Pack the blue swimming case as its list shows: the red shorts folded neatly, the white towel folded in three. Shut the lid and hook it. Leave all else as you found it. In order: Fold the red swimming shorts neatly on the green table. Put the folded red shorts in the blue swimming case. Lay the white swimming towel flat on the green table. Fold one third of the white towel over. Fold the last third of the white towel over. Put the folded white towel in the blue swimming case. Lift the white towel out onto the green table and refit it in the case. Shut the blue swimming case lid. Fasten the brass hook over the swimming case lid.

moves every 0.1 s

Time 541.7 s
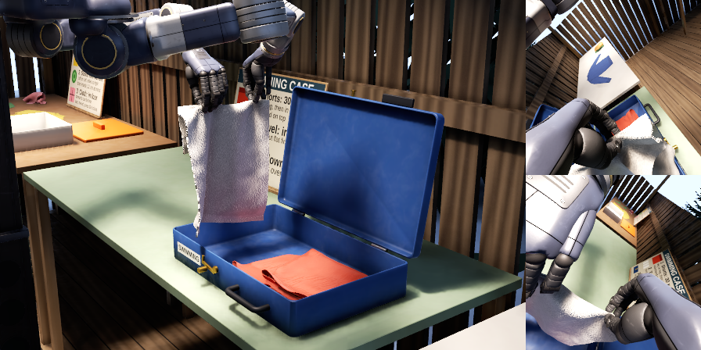C516 R494572665497600507453493588000t516543622i520558625m503557624r487553621l472555610e498517564 L464573643504600494440507580003t516457622i520439626m504440625r488446622l472444609e398534726

R487497474 L486497474499500499500
R488498477501500501500e496506478 L488498477499500499500
R491498483 L491499483
R495499492 L495500492
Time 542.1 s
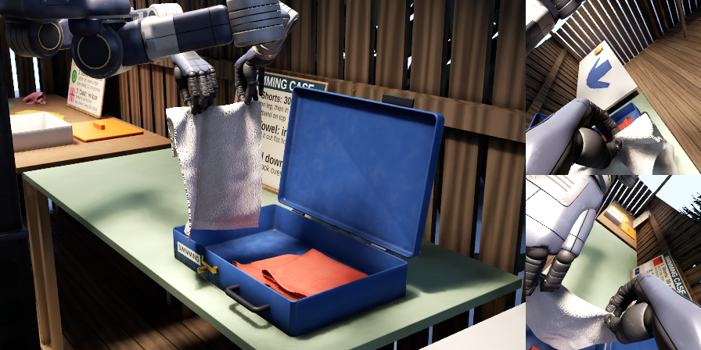C516 R490571655496600508453491588000t516543622i520558625m503557624r487553621l472555610e496518553 L459572633505600494440508580003t516457622i520439626m504440625r488446622l472444609e402531724

hold
hold
R498500501
L498499500
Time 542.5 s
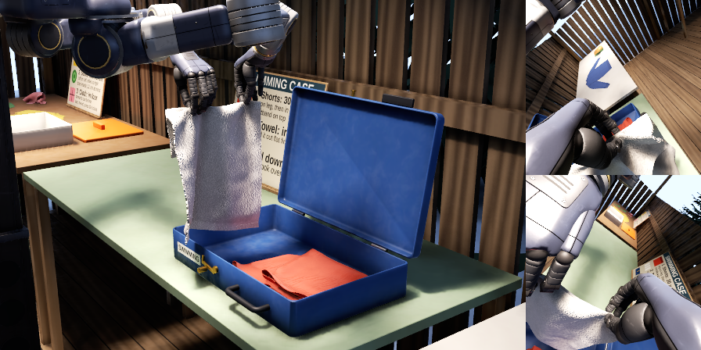C516 R490571654496600508453491588000t516543622i520558625m503557624r487553621l472555610e496518553 L459573633505600493440508580003t516457622i520439626m504440625r488446622l472444609e402531724

hold
R498500499
L498499500
hold
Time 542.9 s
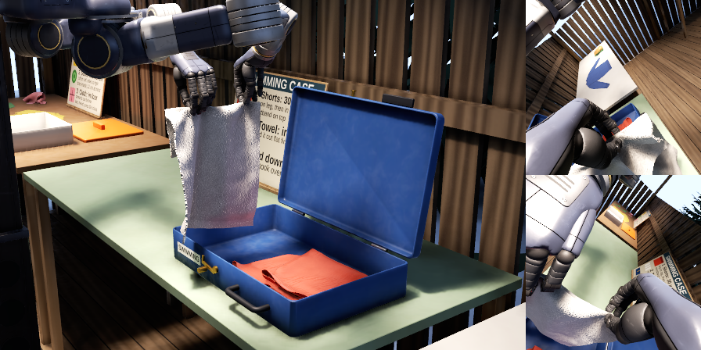C516 R490571654496600508453491588000t516543622i520558625m503557624r487553621l472555610e496518553 L459572632505600493440508580003t516457622i520439626m504440625r488446622l472444609e402531724

R498499500
hold
hold
hold
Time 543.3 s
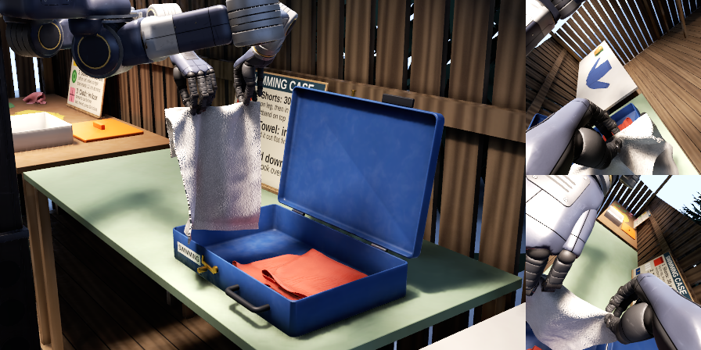C516 R489571654496600508453491588000t516543622i520558625m503557624r487553621l472555610e496518552 L459572633505600493440508580003t516457622i520439626m504440625r488446622l472444609e402531724

Re502511500
Re504522502
Re504526502
Re503520503
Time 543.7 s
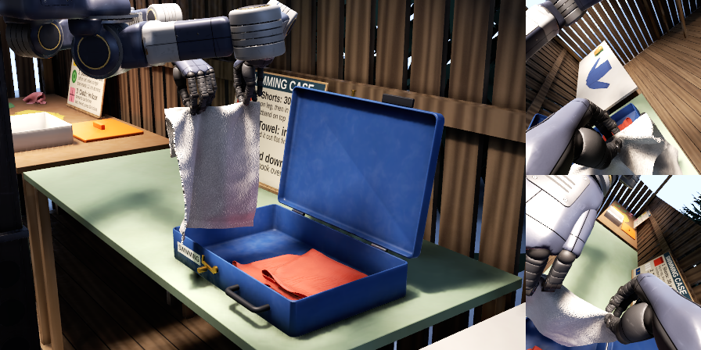C516 R489571654496600508453491588000t516543622i520558625m503557624r487553621l472555610e497525552 L459572632505600493440508580003t516457622i520439626m504440625r488446622l472444609e402531724

hold
hold
hold
B501502500
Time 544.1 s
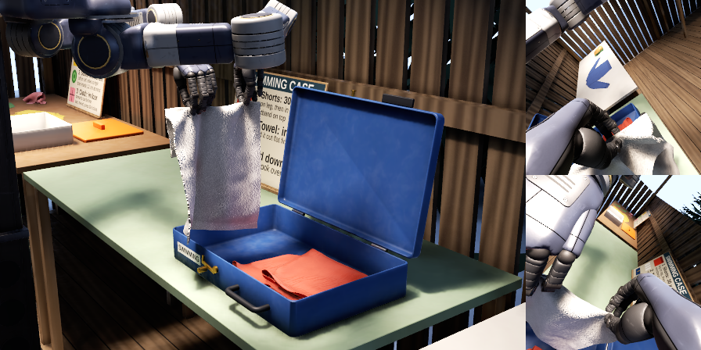C516 R489571654496600508453491588000t516543622i520558625m503557624r487553621l472555610e497527552 L459572632505600493440508580003t516457622i520439626m504440625r488446622l472444609e402531724

B503509500
B506521500
B510533500
B514543500
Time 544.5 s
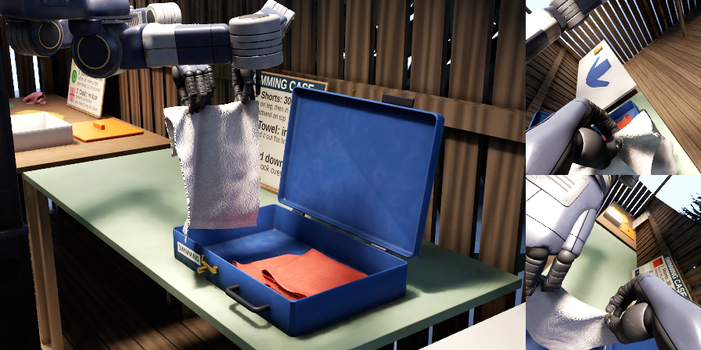C516 R488571658495600509453490588000t516543622i520558625m503557624r487553621l472555610e494527561 L457572637505600494440508580003t516457622i520439626m504440625r488446622l472444609e398531732

B517551500
B518556500
R499500499500500499500 B519559501
B519559501
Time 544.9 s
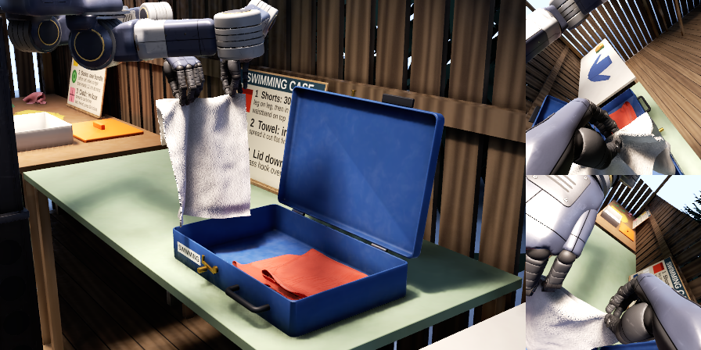C516 R480571684496600508453491588000t516543622i520558625m503557624r487553621l472555610e486527585 L449572663505600493440509579003t516457622i520439626m504440625r488446622l472444609e391531757

B518556500
B516550500
B513543500
B511534500
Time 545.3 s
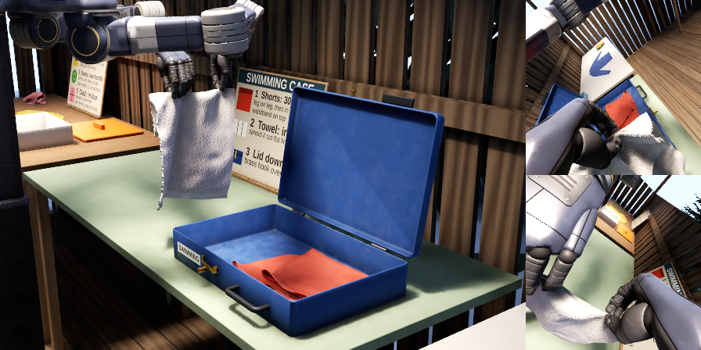C516 R471571710497600508453492588000t516543622i520558625m503557624r487553621l472555610e479527607 L440572689505600493440509579003t516457622i520439626m504440625r488446622l472444609e384531779

R500499496 B507523500
B504511500
hold
hold
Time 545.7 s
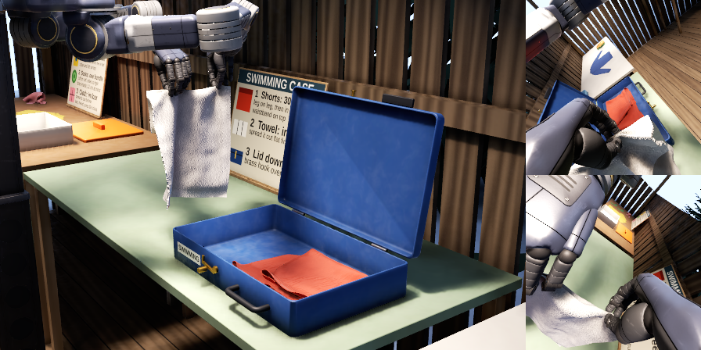C516 R469571717497600508453492588000t516543622i520558625m503557624r487553621l472555610e477527614 L438572695505600493440509579003t516457622i520439626m504440625r488446622l472444609e382530785

hold
hold
hold
hold
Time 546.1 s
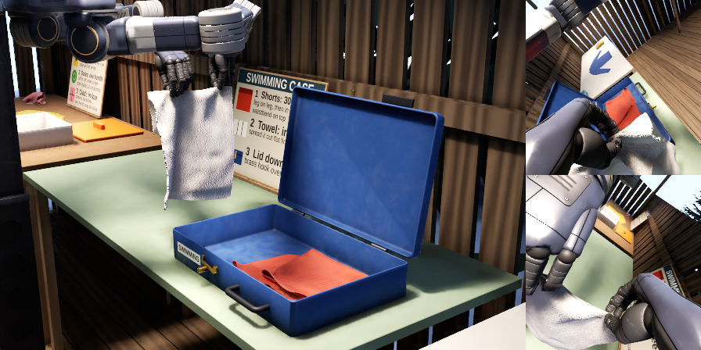C516 R470571715496600508453491588000t516543622i520558625m503557624r487553621l472555610e477527614 L439572694505600494440508580003t516457622i520439626m504440625r488446622l472444609e382531785

hold
hold
hold
hold
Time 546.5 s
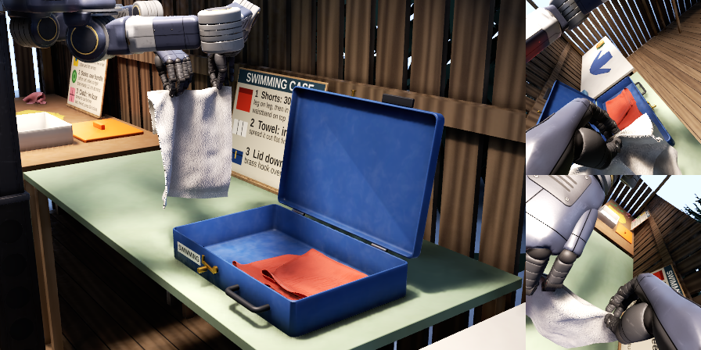C516 R470571716497600508453491588000t516543622i520558625m503557624r487553621l472555610e477527614 L439572694505600493440508579003t516457622i520439626m504440625r488446622l472444609e382531786

hold
R498503501e501504503 L498503501e499504500
R498510501e501511503 L498510501e499511500
R498517501e500518501 L498517501e499519500
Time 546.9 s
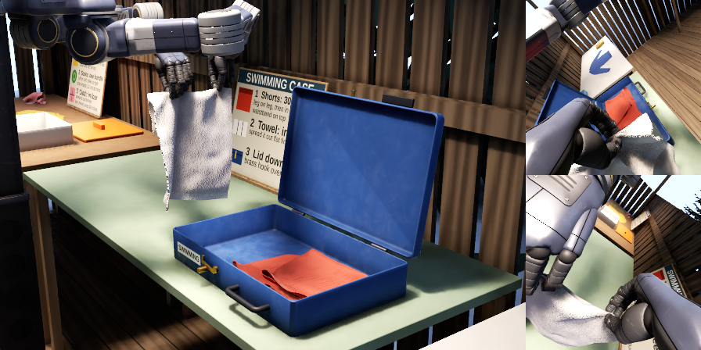C516 R470574716497600508453491588000t516543622i520558625m503557624r487553621l472555610e477529614 L439575694505600493440508580003t516457622i520439626m504440625r488446622l472444609e382533785

R499522500e500523501 L499522500e501525501
R499526499e500525501 L499526499e501527500
R499526499e500525501 L499526499e501526500
R498523500e500524501 L498523499e500524501
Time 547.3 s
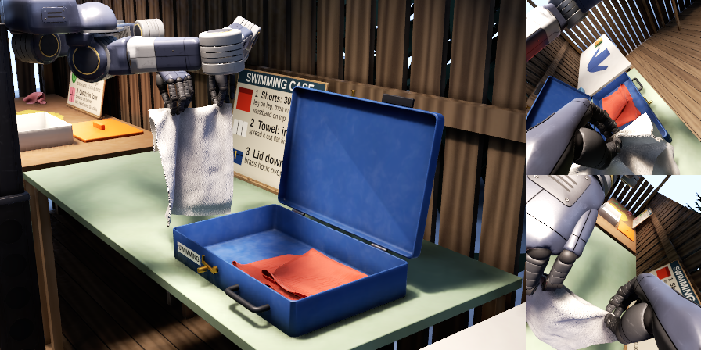C516 R470584716497600508453491588000t516543622i520558625m503557624r487553621l472555610e477540614 L439585694505600493440508579003t516457622i520439626m504440625r488446622l472444609e382544785

R498521500e500523501 L498521500e500523501
R498520500e500522501 L498520500e500522501
R499516500e501521502 L499515500e499519499
R499508500 L499508500e500512500
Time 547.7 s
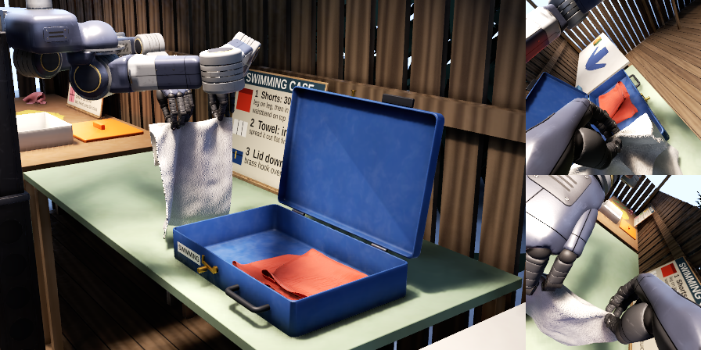C516 R470594716497600508453491588000t516543622i520558625m503557624r487553621l472555610e477549614 L439595694505600493440508579003t516457622i520439626m504440625r488446622l472444609e382553785

hold
hold
hold
hold
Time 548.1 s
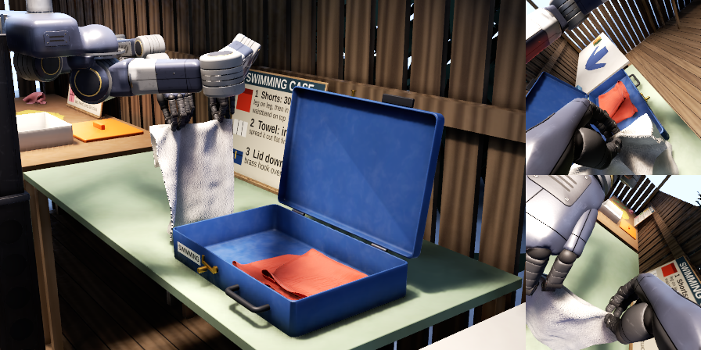C516 R470594716497600508453491588000t516543622i520558625m503557624r487553621l472555610e477550614 L439595694505600493440508579003t516457622i520439626m504440625r488446622l472444609e382554785

hold
hold
hold
hold
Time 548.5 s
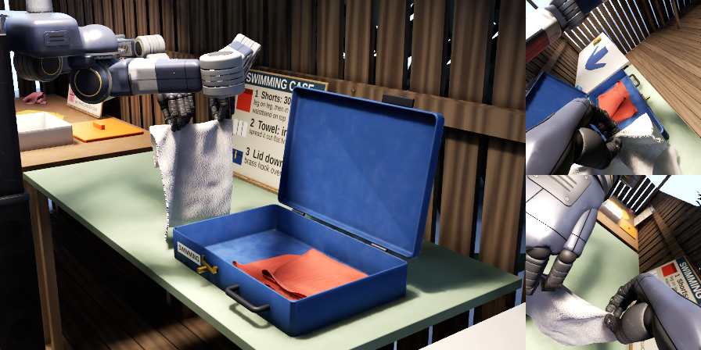C516 R470594716497600508453491588000t516543622i520558625m503557624r487553621l472555610e477550614 L439595694505600493440508579003t516457622i520439626m504440625r488446622l472444609e382554785

hold
hold
hold
hold
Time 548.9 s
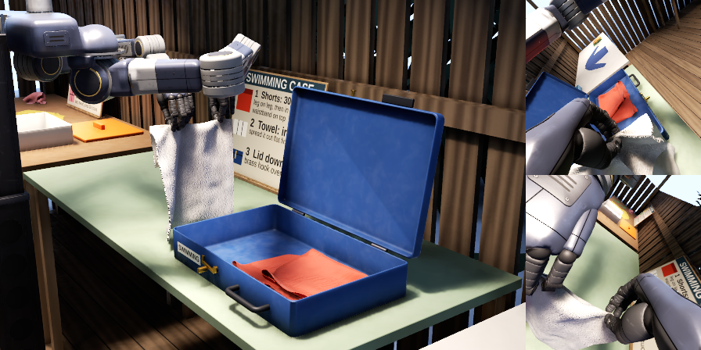C516 R470594716497600508453491588000t516543622i520558625m503557624r487553621l472555610e477550614 L439595694505600493440508579003t516457622i520439626m504440625r488446622l472444609e382554785

hold
hold
hold
hold
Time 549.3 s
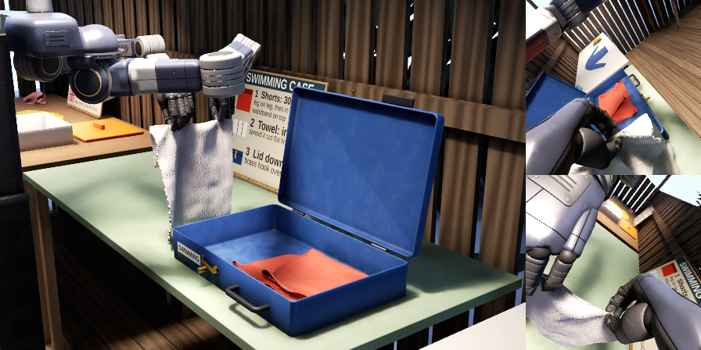C516 R470594716497600508453491588000t516543622i520558625m503557624r487553621l472555610e477550614 L439595694505600493440508579003t516457622i520439626m504440625r488446622l472444609e382554785

hold
hold
hold
hold
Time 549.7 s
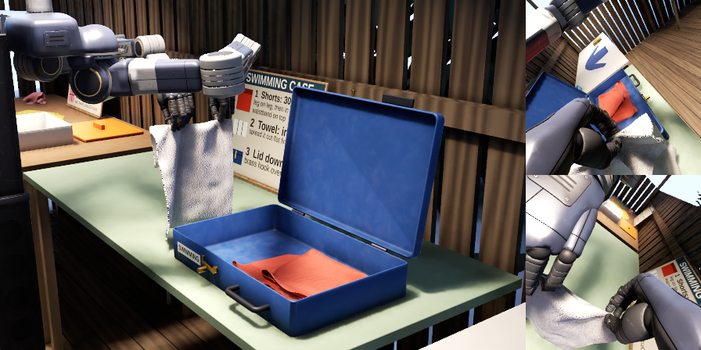C516 R470594716497600508453491588000t516543622i520558625m503557624r487553621l472555610e477550614 L439595694505600493440508579003t516457622i520439626m504440625r488446622l472444609e382554785

hold
hold
hold
hold
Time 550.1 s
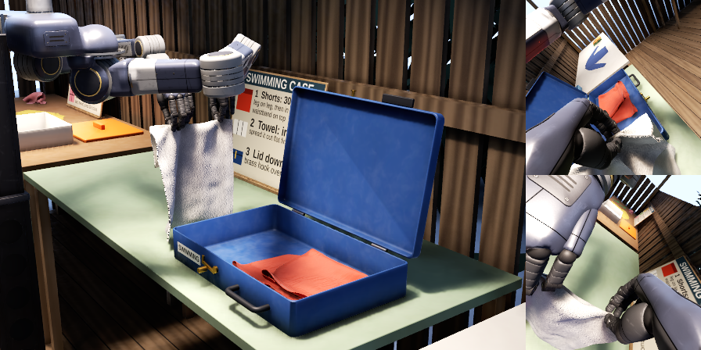C516 R470594716497600508453491588000t516543622i520558625m503557624r487553621l472555610e477550614 L439595694505600493440508579003t516457622i520439626m504440625r488446622l472444609e382554785

hold
hold
hold
hold
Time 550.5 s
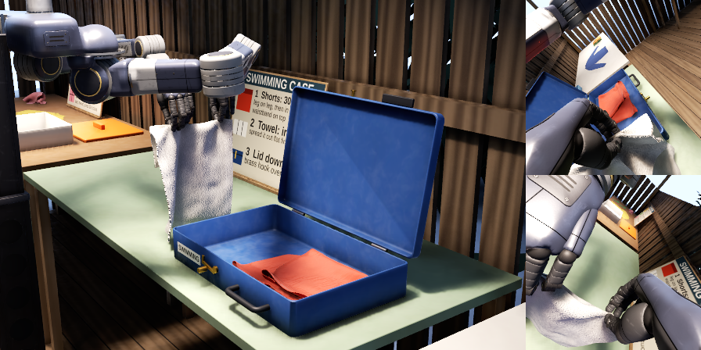C516 R470594716497600508453491588000t516543622i520558625m503557624r487553621l472555610e477550614 L439595694505600493440508579003t516457622i520439626m504440625r488446622l472444609e382554785

hold
hold
hold
hold
